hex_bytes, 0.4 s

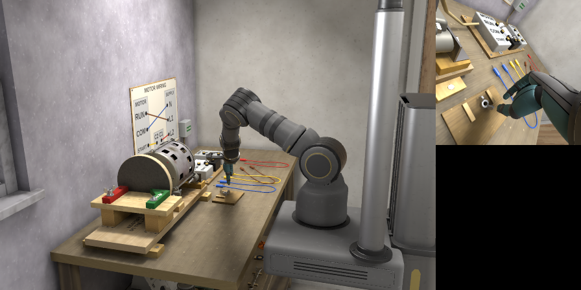R 29 543 1509, 0 100 0, 7 0 100, 6, tips 12 26 105, 13 52 106, 5 37 62. Base. Camera 612, -1 26 97, 100 2 0

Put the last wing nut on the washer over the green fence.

7F47F6858800800800EC1800800800800800800800800800800800800
